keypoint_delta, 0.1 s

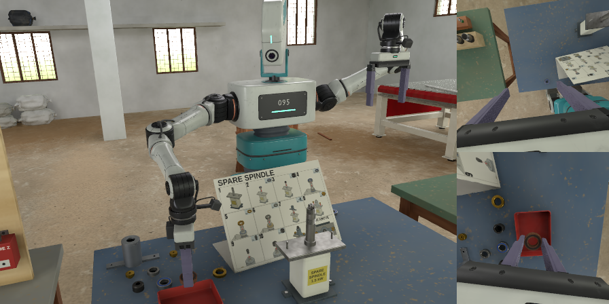R -129 586 820, 0 100 0, 11 0 -99, 45. L 547 211 1262, 0 100 0, -94 0 -33, 128. Base. Camera 689, -1 29 96, 100 4 0

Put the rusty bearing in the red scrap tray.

R498514500501500490499500509 L500500500 B500500500
